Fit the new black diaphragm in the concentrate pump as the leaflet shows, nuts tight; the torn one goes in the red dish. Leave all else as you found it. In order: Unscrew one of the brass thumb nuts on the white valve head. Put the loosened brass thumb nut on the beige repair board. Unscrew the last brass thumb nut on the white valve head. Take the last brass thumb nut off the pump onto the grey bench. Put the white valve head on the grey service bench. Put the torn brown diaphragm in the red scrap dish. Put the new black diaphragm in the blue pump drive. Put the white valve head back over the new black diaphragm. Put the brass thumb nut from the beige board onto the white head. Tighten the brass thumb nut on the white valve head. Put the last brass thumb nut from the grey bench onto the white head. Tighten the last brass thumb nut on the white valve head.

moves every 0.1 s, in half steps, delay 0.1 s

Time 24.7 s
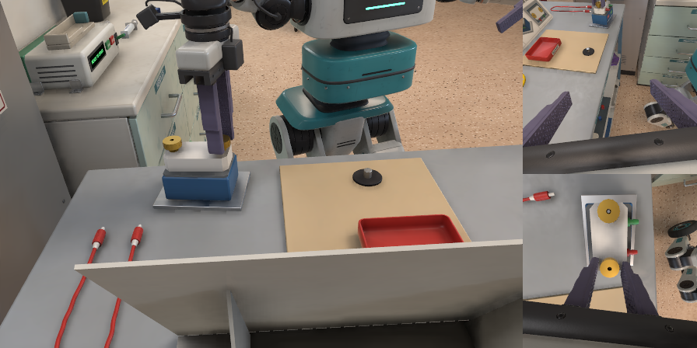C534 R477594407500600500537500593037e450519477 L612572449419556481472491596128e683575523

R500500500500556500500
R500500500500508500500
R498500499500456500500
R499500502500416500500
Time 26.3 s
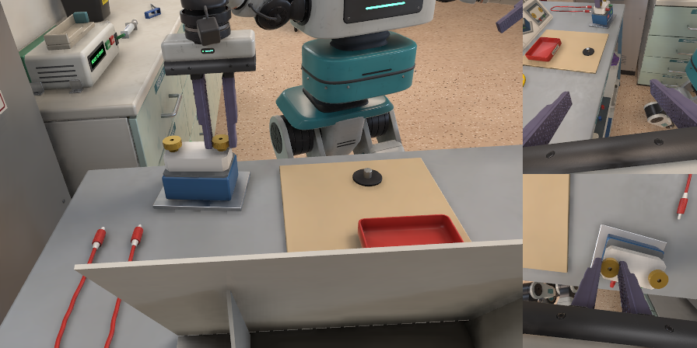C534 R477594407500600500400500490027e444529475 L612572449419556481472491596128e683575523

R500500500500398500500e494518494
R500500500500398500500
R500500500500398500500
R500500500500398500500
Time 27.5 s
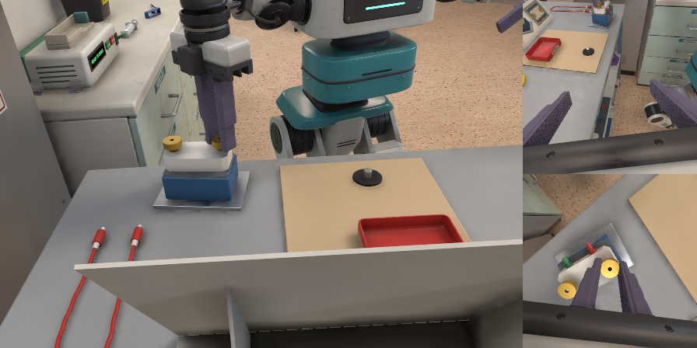C534 R477594407500600500577500436027e441535473 L612572449419556481472491596128e683575523

R500500500500398500500
R500500500500406500500
R500500500500442500500
R500500500500480500500
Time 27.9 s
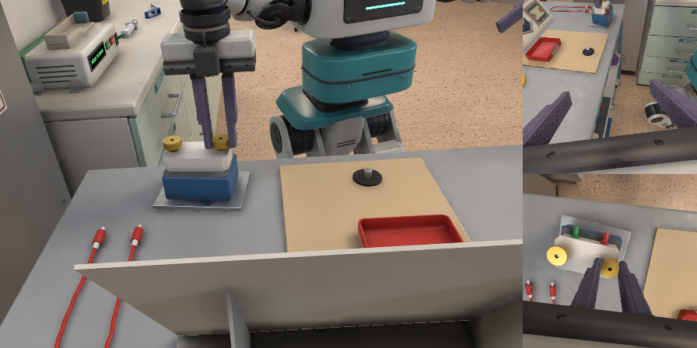C534 R477594407500600500600500502027e441537472 L612572449419556481472491596128e683575523

hold
hold
R500500500500502500515
R500500500500512500510
R500500500500546500500
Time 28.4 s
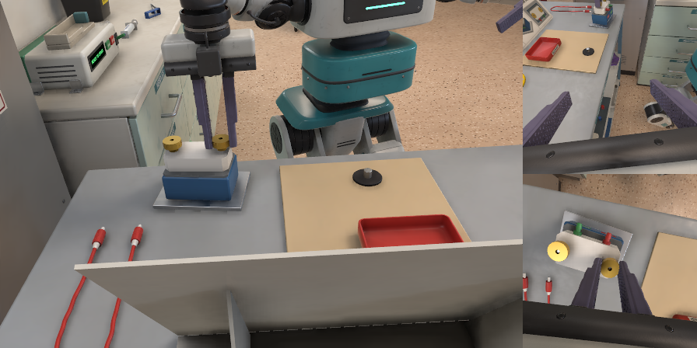C534 R477594407500600500600500506027e441537472 L612572449419556481472491596128e683575523

R500500500500582500500e500500500
R500500500500600500500
R499500502500602500500
R502500501500602500500
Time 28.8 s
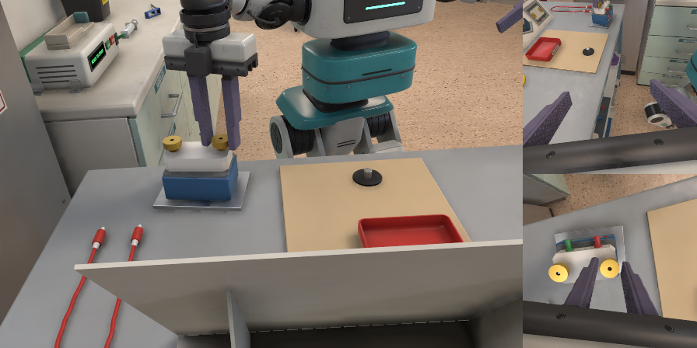C534 R477594407500600500589500454037e441537472 L612572449419556481472491596128e683575523

R500500500500602500500
R498500499500602500500e502496501
R500498500500600500500
R500500500500600500500
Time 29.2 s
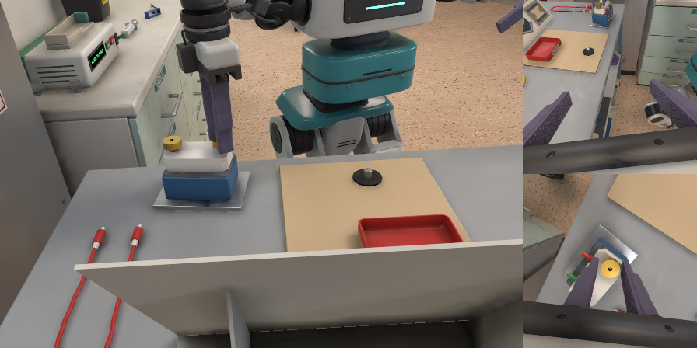C534 R477594407500600500530500405037e442535473 L612572449419556481472491596128e683575523

R500500500500602500500
R500500500500602500500e501494503
R500500500500602500500
R500502500500602500500
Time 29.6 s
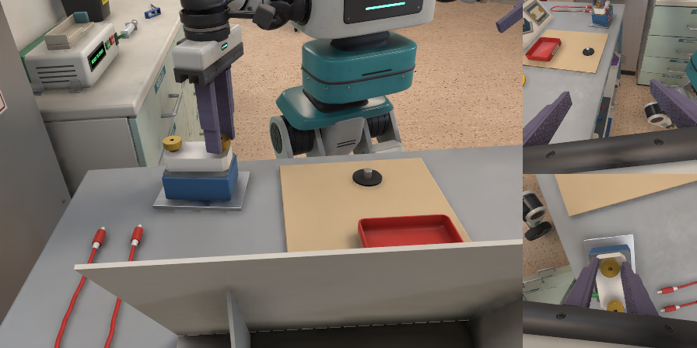C534 R477593407500600500454500411037e442532474 L612572449419556481472491596128e683575523

R500500500500602500500
R500498500500600500500e503490503
R500500500499600502500
R500500500499602502500
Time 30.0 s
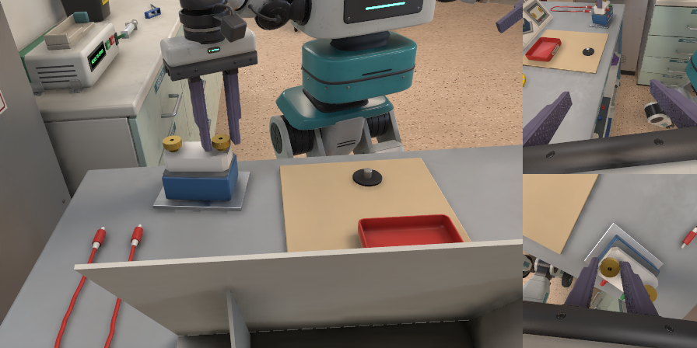C534 R477594407500600500405500470037e443530474 L612572449419556481472491596128e683575523

R500500500500602500500
R500500500500602500500e505490504
R501500498500602500500
R501500498500600500500
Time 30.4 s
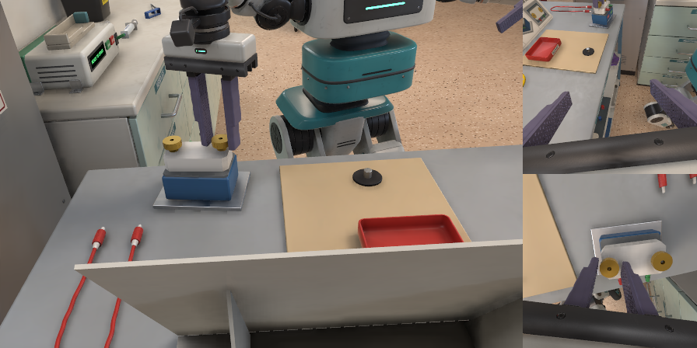C534 R477594407500600500411500546037e445527475 L612572449419556481472491596128e683575523

R500500500500600500500
R499500502499602502500e509482505
R499500502500602500500
R500500500500600500500
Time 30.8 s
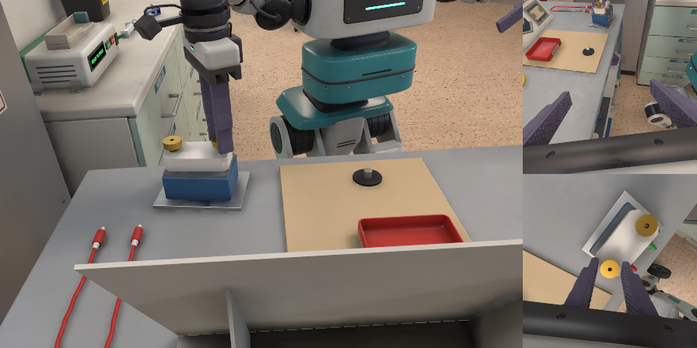C534 R477594407500600500470500595037e447523476 L612572449419556481472491596128e683575523

R500498500500602500500
R501498498500602500500
R500500500500594500484e516482501
R500500500500556500500
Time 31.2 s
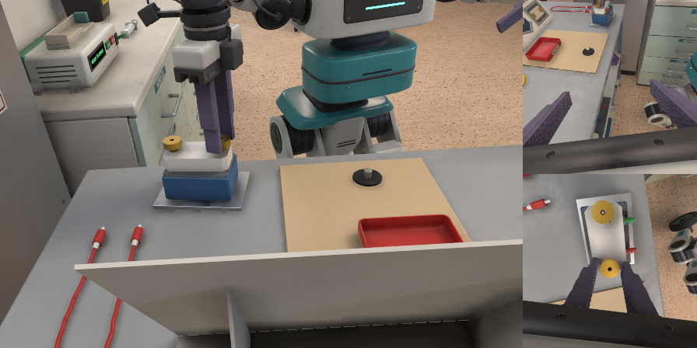C534 R477594407500600500546500589037e451517477 L612572449419556481472491596128e683575523

R500500500500508500500
R500500500500454500500
R500500500500412500500
R500500500500394500500
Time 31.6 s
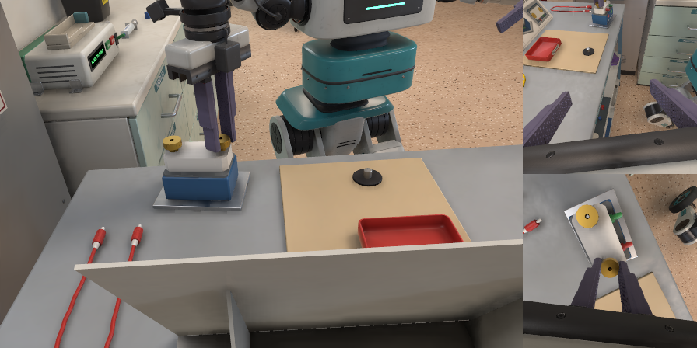C534 R477594407500600500554500584027e451517477 L612572449419556481472491596128e683575523

R500500500500392500500
R500498500500394500490
R500498500500394500500e483526494
R500498500500394500500
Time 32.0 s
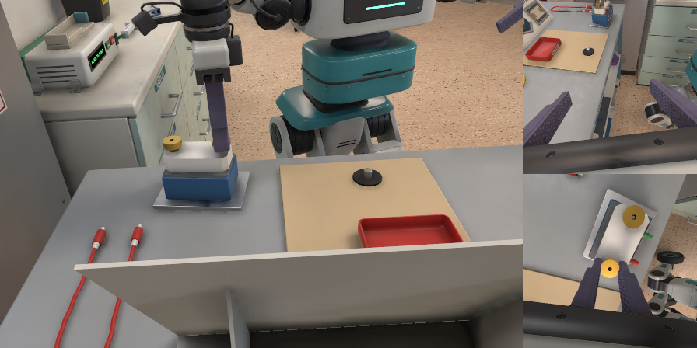C534 R477593407500600500476500597027e447522476 L612572449419556481472491596128e683575523

R500498500500394500500
R500498500500394500500
R500498500500394500500
R500498500500394500500
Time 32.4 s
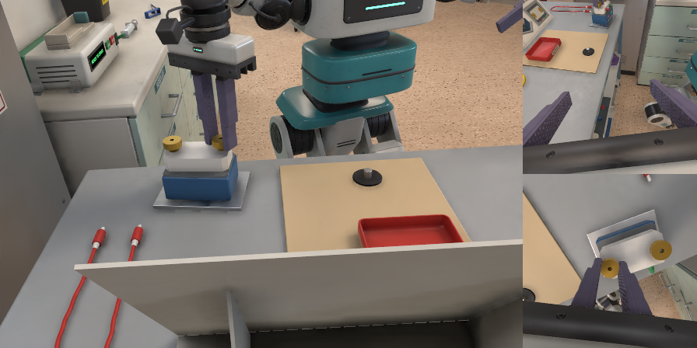C534 R477593407500600500413500548027e445527475 L612572449419556481472491596128e683575523

R500496500500392500500e491520495
R500496500500392500500
R500496500500394500500
R500496500500394500500
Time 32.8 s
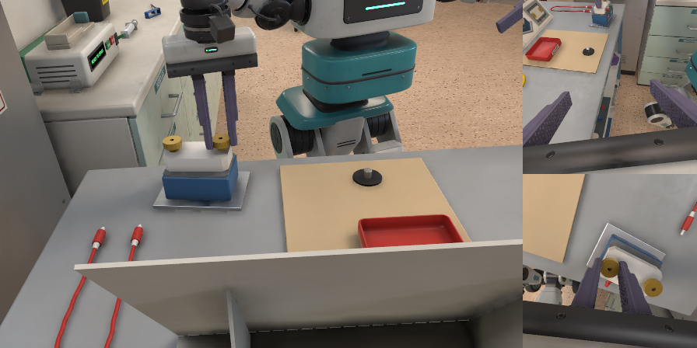C534 R477593407500600500405500468027e443530474 L612572449419556481472491596128e683575523

R500496500500394500500
R500496500500394500500
R500494500500394500500e496514494
R500494500500394500500
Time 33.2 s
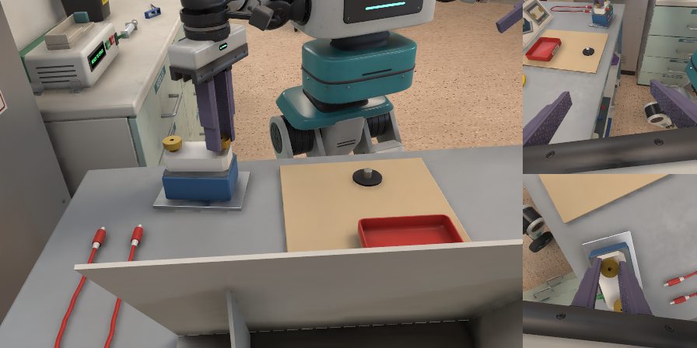C534 R477593407500600500458500409027e442532474 L612572449419556481472491596128e683575523

R500500500500400500500
R499502502502438501500
hold
R502498501500498500500
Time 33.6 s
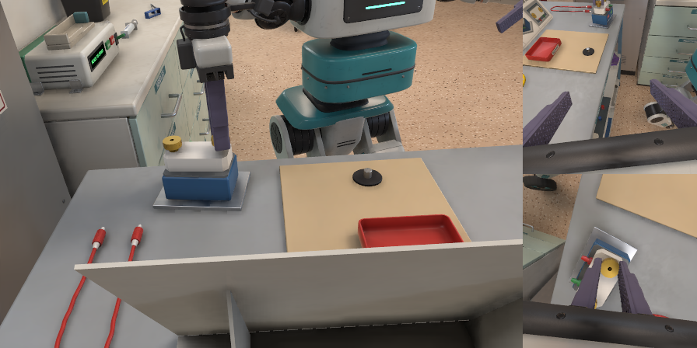C534 R477593407500600500524500403027e442534473 L612572449419556481472491596128e683575523

hold
R500500500
hold
R500496500
R500488500
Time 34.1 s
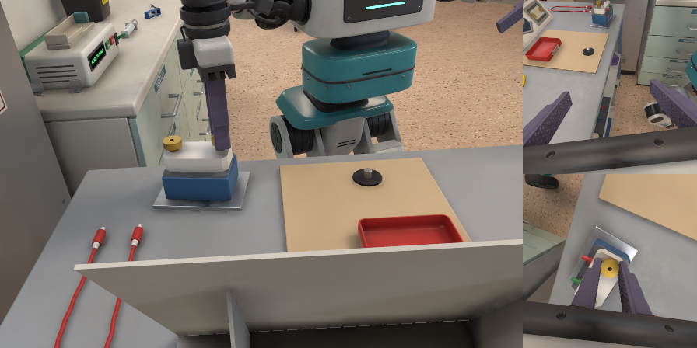C534 R477593407500600500525500403027e442534473 L612572449419556481472491596128e683575523

R500478500
R500472500
R511472499500502500500
R530474497500508500500
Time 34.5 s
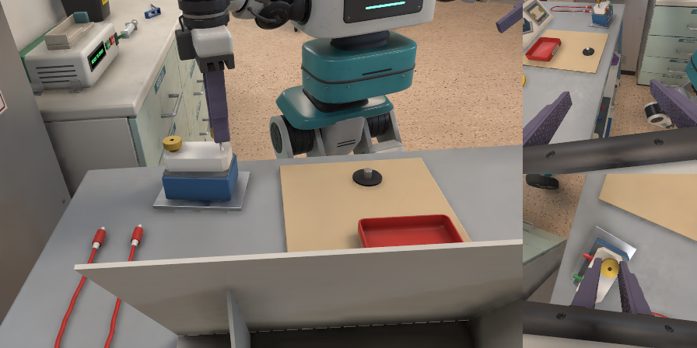C534 R477588407500600500525500403027e443533473 L612572449419556481472491596128e683575523

R556482497500514500500
R579492497500516500500
R592500495500518500500e548476470
R597506494500520500500
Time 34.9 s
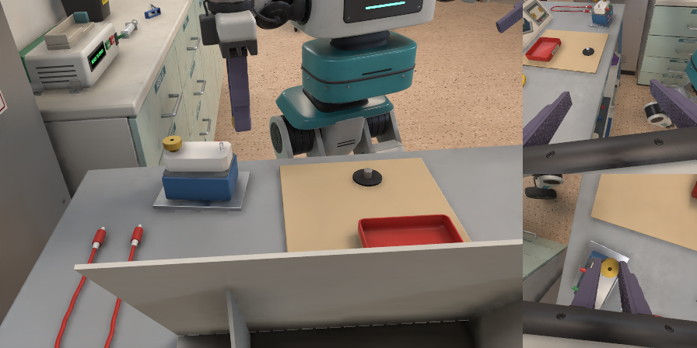C534 R488585407499600500516500401027e449526470 L612572449419556481472491596128e683575523

R585526497501522498500
R565554496499522497500
R539578498499522497500
R515590499499520497500
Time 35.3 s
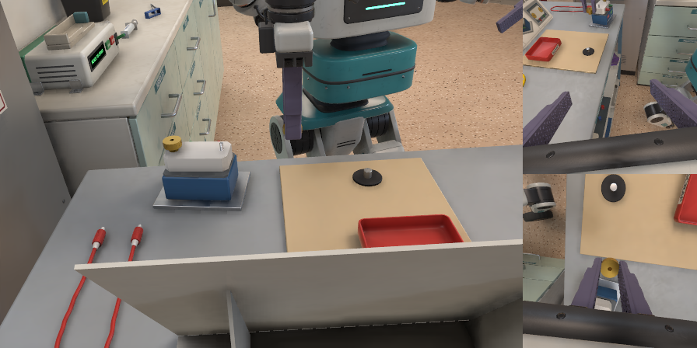C534 R507591406499600500499500400027e459523463 L612572449419556481472491596128e683575523

R502584501499516497500
R498564499500512500500
R498544499500508500500
R500532500
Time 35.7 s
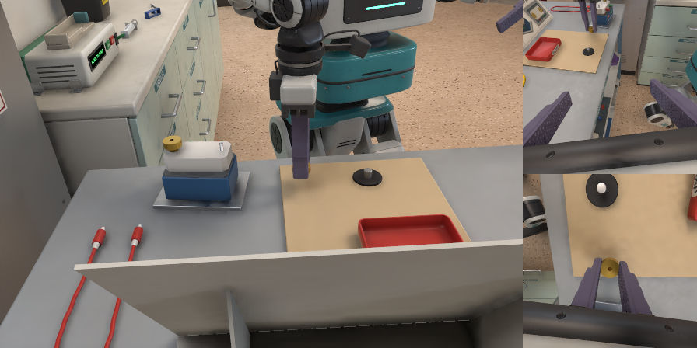C534 R509609406500600500487500401027e460527460 L612572449419556481472491596128e683575523

R500520500500500500519e495512496
hold
hold
hold
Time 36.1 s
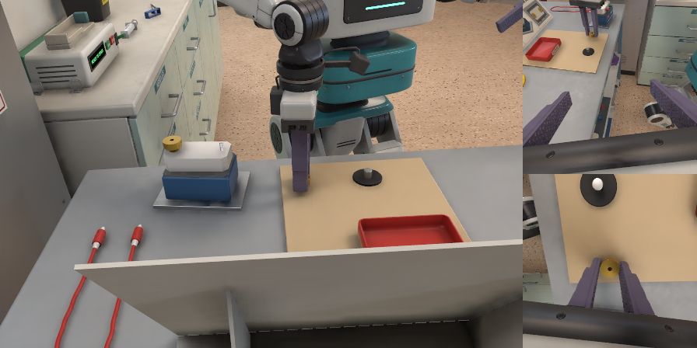C534 R509613406500600500485500401042e459529459 L612572449419556481472491596128e683575523

hold
hold
R500480500500528500500
R500456500500560500500
R500440500500580500500
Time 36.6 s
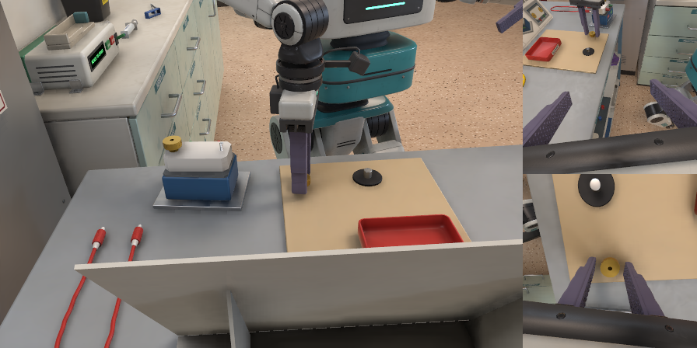C534 R509612406500600500477500403046e459528460 L612572449419556481472491596128e683575523

R500434500500594500500
R498432499500600500500e513464519
R496434501500600500500e511470516
R487442502500598500500e499484515
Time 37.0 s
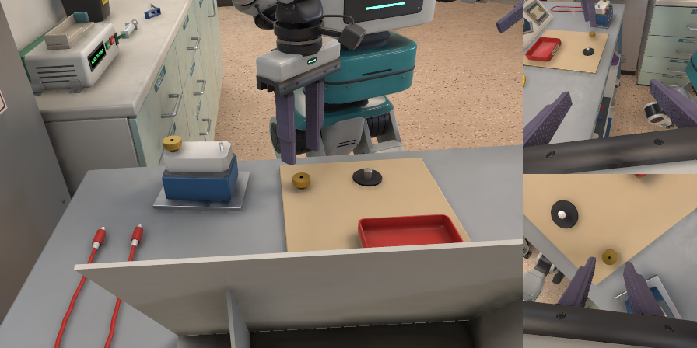C534 R509597406500600500420500440046e462520464 L612572449419556481472491596128e683575523

R476452503501598503506e495488515
R463466503502600501500
R453478503500600500500
R441490506499600502500
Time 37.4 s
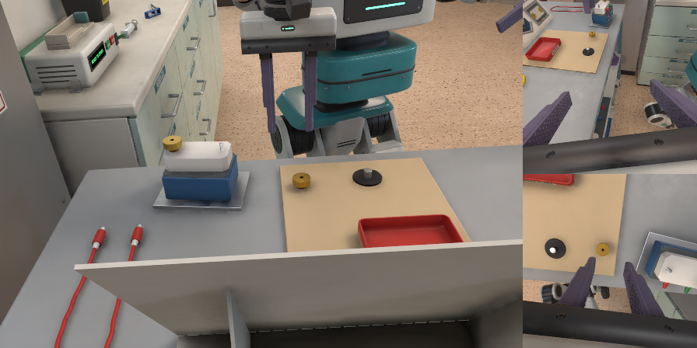C534 R504586406500600500401500512046e461517468 L612572449419556481472491596128e683575523

R433496505501600503500
R429498504500600500500
R429500504500598500500e474498527
R430500506502598501500e480498523
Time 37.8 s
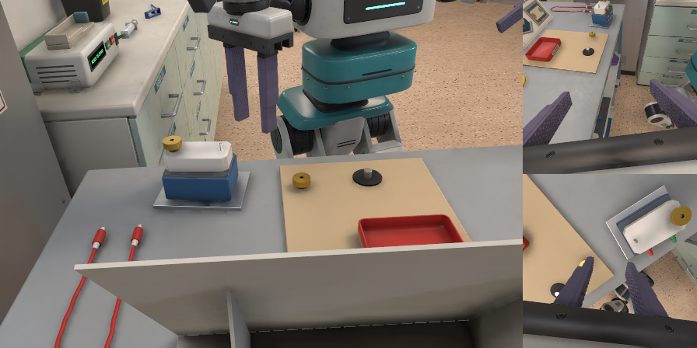C534 R489585407500600500438501578052e456514475 L612572449419556481472491596128e683575523

R429500504501600503500e488494523
R429500504501600503500
R430500506499598502500
R430500506499598502500
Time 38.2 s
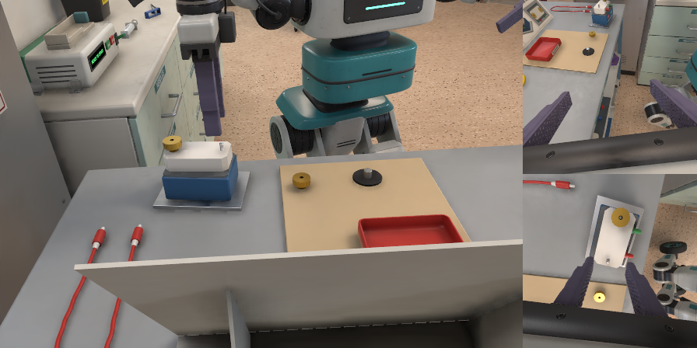C534 R473585408500600500510500599052e453513480 L612572449419556481472491596128e683575523

R433500505502594501500
R446500503502578501500
R461500504499556502500
R478498501499528502500
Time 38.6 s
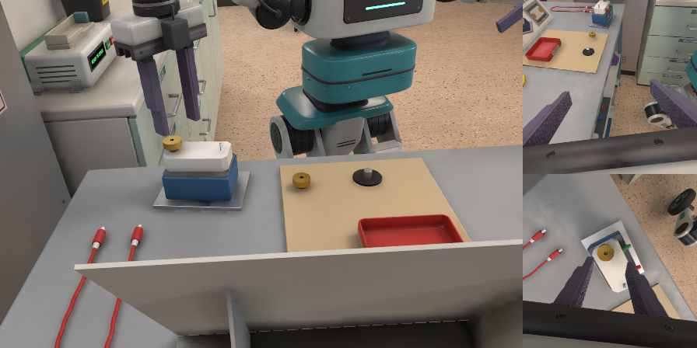C534 R459585409501600500572499570052e452511484 L612572449419556481472491596128e683575523

R494500500500508500500
hold
hold
R500504500500506500490
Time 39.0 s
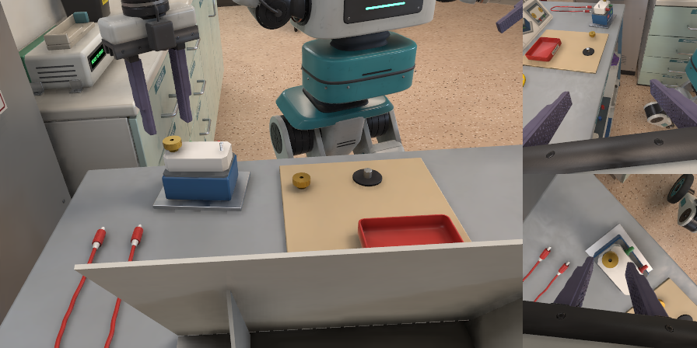C534 R456585409500600500580500560052e452511484 L612572449419556481472491596128e683575523

R500510500502516501500
R500516500502522501500
R500518500500524500500
R499520502500522500500
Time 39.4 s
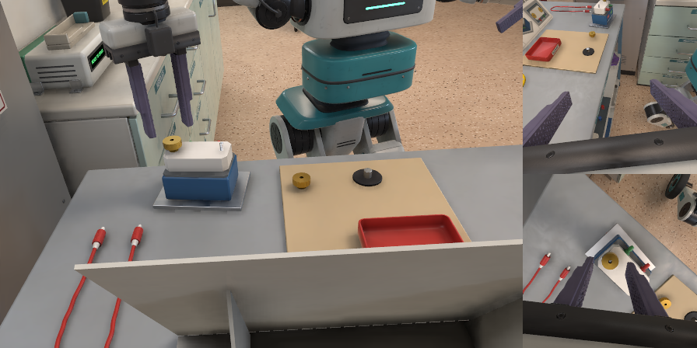C534 R456587409500600501586500551052e453511484 L612572449419556481472491596128e683575523

R499522502500518500500
R500526500500510500500
R500528500e491510497
R500518500
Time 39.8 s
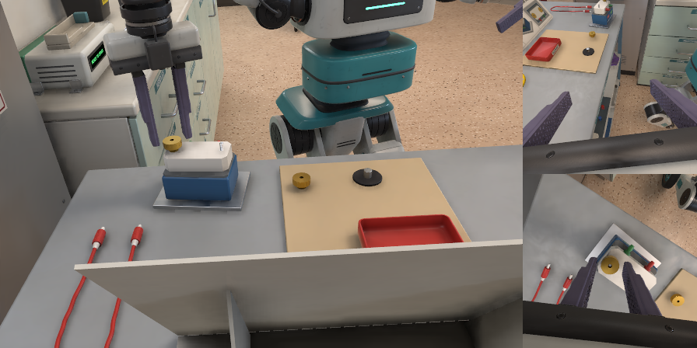C534 R456592410500600500592500539042e453511483 L612572449419556481472491596128e683575523

hold
hold
R500500500500500500460
R500500500500500500460
R500500500500500500460
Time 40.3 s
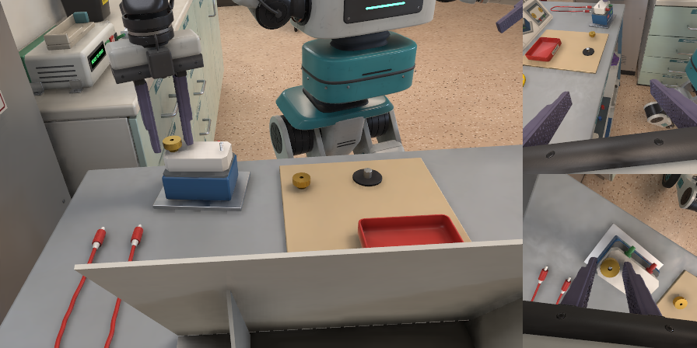C534 R456594410500600501592500539042e452512483 L612572449419556481472491596128e683575523

hold
R500500500500500500471
hold
R500500500500494500500
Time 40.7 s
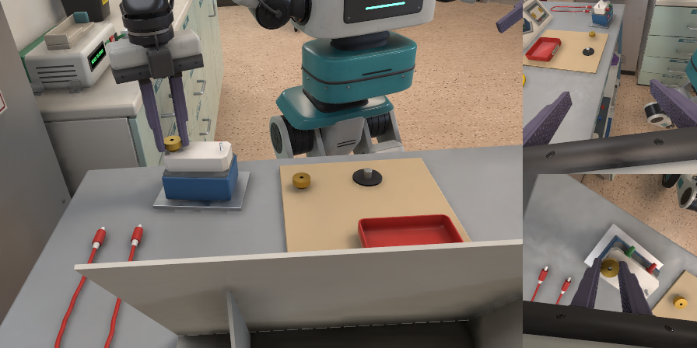C534 R456594410500600501592500539028e452512483 L612572449419556481472491596128e683575523

R500500500500456500500
R500500500498414499500
R500500500498396499500
R500500500500394500500
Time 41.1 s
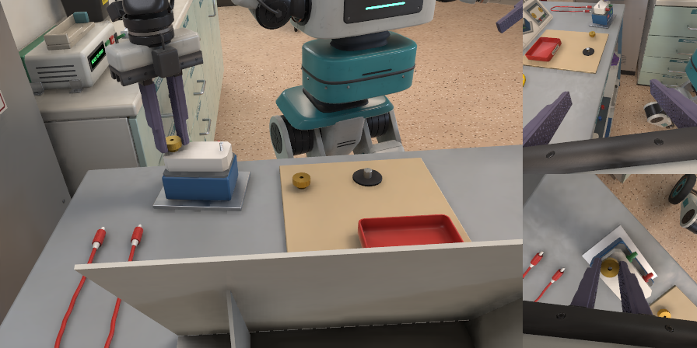C534 R457594410500600500574500567028e449514483 L612572449419556481472491596128e683575523

R500500500500394500500
R500500500500396500500
R500500500500396500500
R500500500500394500500
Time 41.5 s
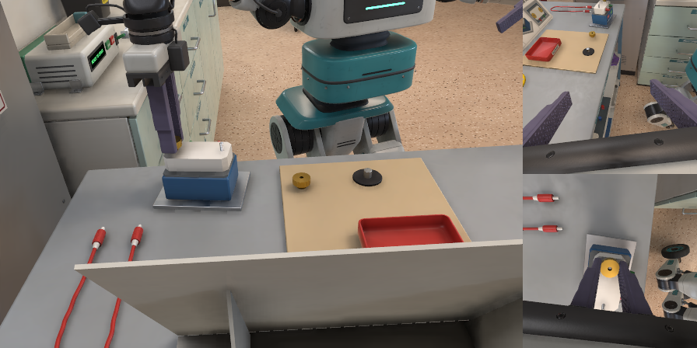C534 R457594410500600500502500600028e444520483 L612572449419556481472491596128e683575523

R500500500501394498500
R500500500501394498500
R500500500500394500500e482530496
R500500500498394499500
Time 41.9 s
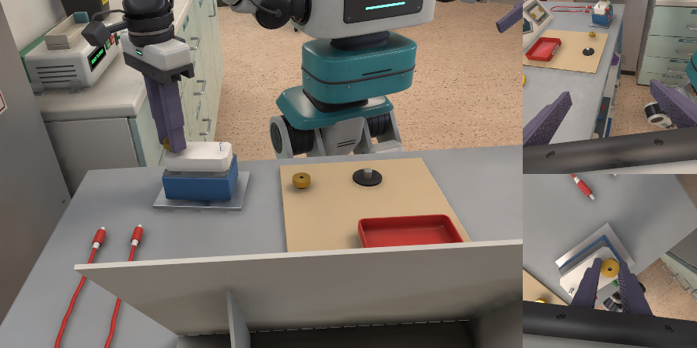C534 R457594410500600501428500570028e441525483 L612572449419556481472491596128e683575523

R500500500501394498500
R500500500500394500500
R500500500500396500500
R500500500501396498500
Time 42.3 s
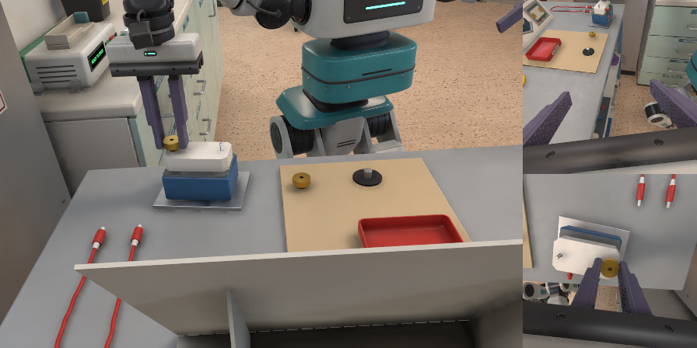C534 R456594410500600500400500495027e438531482 L612572449419556481472491596128e683575523

R500500500501394498500
R500500500500394500500
R500500500501394498500
R500500500501394498500
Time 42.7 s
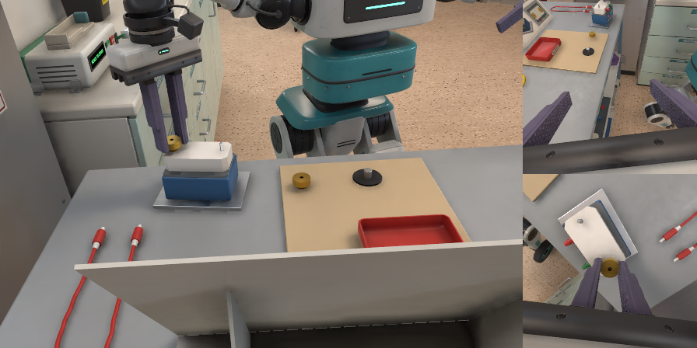C534 R456594410500600500435500424027e436534482 L612572449419556481472491596128e683575523

R500500500500394500500
R500500500500394500500e496516494
R500500500500394500500
R500500500500394500500
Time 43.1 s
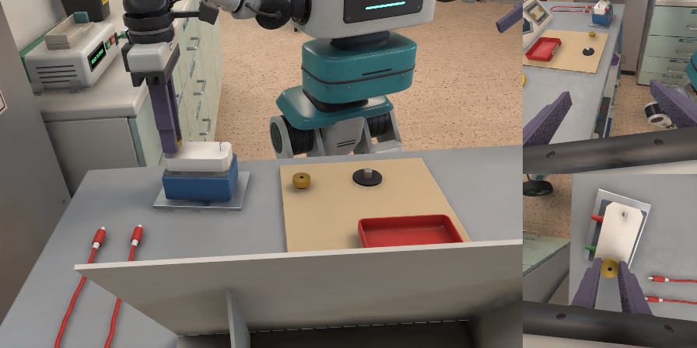C534 R456594410500600500511500401027e435537481 L612572449419556481472491596128e683575523

R500500500500394500500
R500500500500394500500
R500500500500394500500
R500500500500402500500
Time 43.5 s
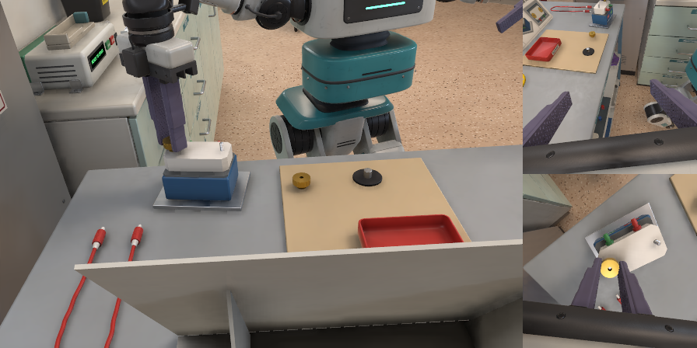C534 R457594410500600500580500440027e435538481 L612572449419556481472491596128e683575523

R500500500500440500500
R500500500500480500500
hold
hold
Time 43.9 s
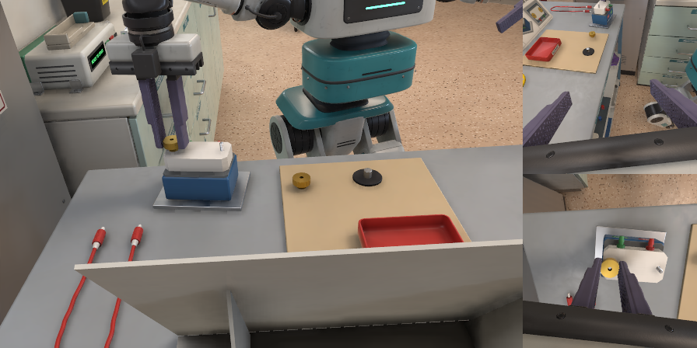C534 R457594410500600500598500483027e435539481 L612572449419556481472491596128e683575523

R500500500500502500514
R500500500500512500510
R500500500500546500500e501502498
R500500500500582500500
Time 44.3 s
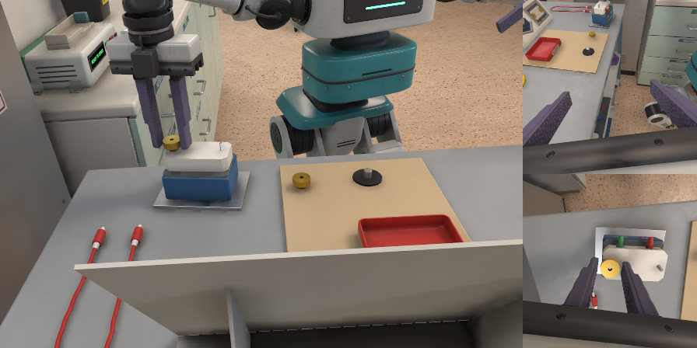C534 R456594410500600500597500474041e435539481 L612572449419556481472491596128e683575523

R500500500500598500500
R500498500500600500500
R500500500500602500500
R498500499500602500500e502494501
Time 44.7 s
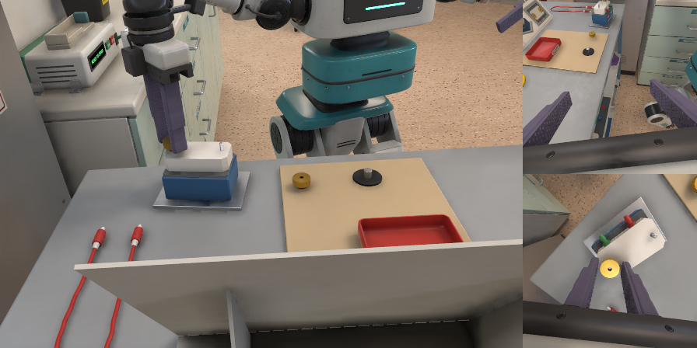C534 R456594410500600500554500416037e435538481 L612572449419556481472491596128e683575523

R500500500500600500500
R500502500500600500500
R500500500500602500500
R500498500500602500500e501494503
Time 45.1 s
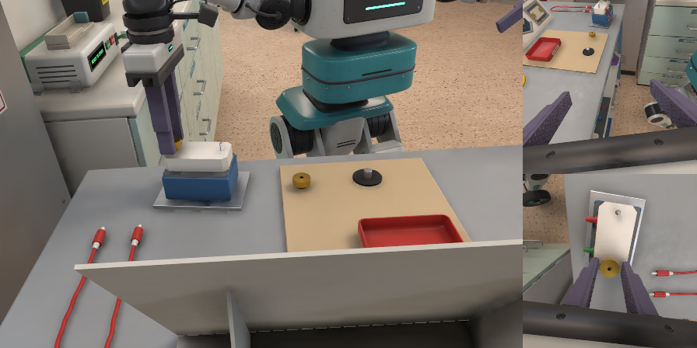C534 R456594410500600500479500402037e436535481 L612572449419556481472491596128e683575523

R500498500500600500500
R500502500500600500500
R500500500498600499500
R500500500500600500500
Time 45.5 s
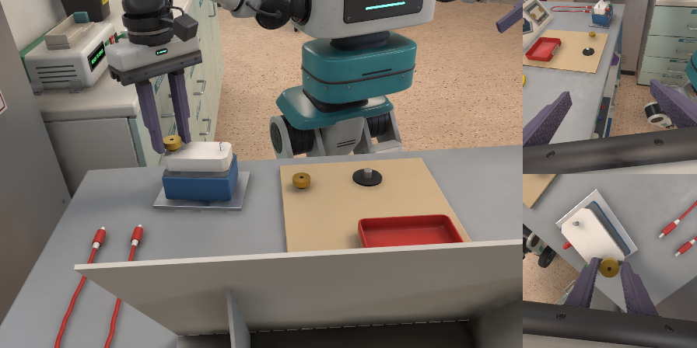C534 R456594409500600500416500446037e437533481 L612572449419556481472491596128e683575523

R500500500500602500500
R500500500500602500500
R500498500500600500500
R500500500500600500500e508486503
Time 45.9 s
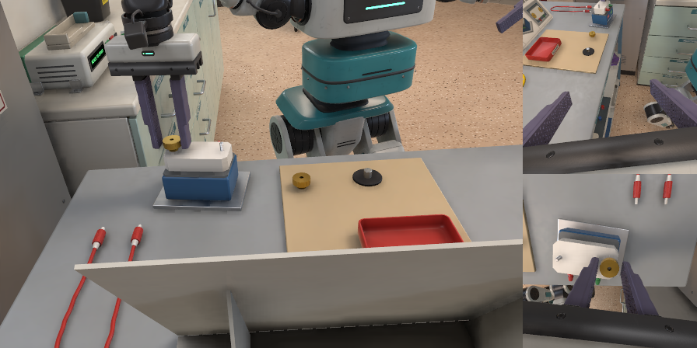C534 R456594410500600500402500520037e438530482 L612572449419556481472491596128e683575523

R500500500499600502500
R502500501500600500500
R500500500500602500500
R500500500500602500500
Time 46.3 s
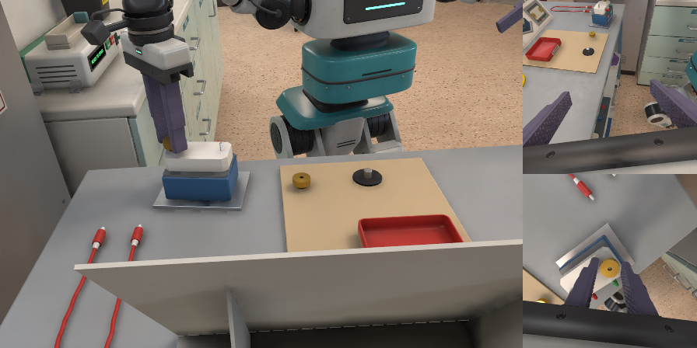C534 R457594410500600500445500583037e440525483 L612572449419556481472491596128e683575523

R500500500500600500500e515478501
R500500500500600500500
R500500500502600501500
R500500500502600501500
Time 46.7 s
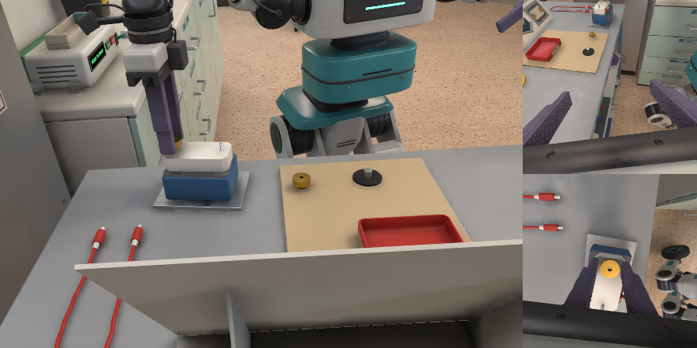C534 R456594410500600500519500598037e444520484 L612572449419556481472491596128e683575523

R500500500500602500500e519478500
R500500500500594500484
R500500500500554500500
R500500500500508500500
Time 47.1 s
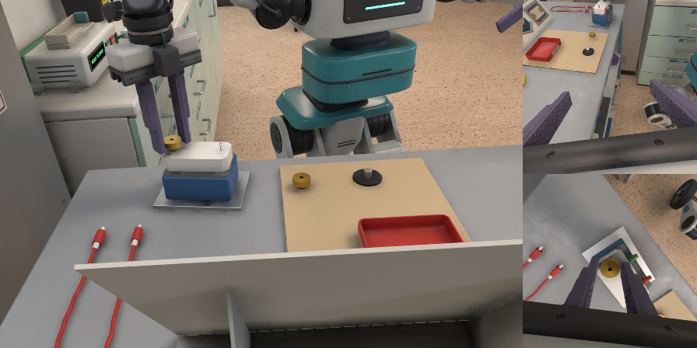C534 R456594410500600500578500562037e449515483 L612572449419556481472491596128e683575523

R500498500500456500500
R500498500500416500500
R500500500500402500500
R500500500500400500500
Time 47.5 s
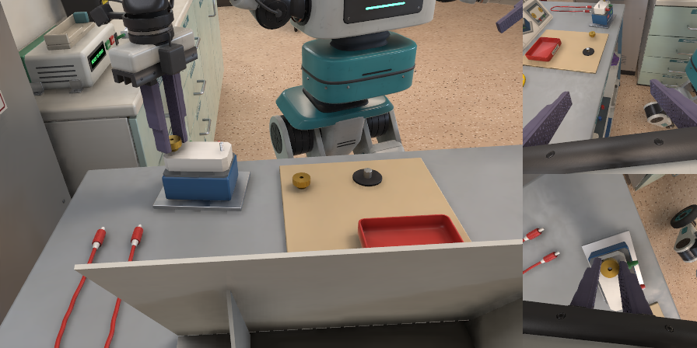C534 R456594410500600500547500588028e447517483 L612572449419556481472491596128e683575523

R500500500500400500500
R500500500500398500490
R500500500501398498500
R500500500501400498500
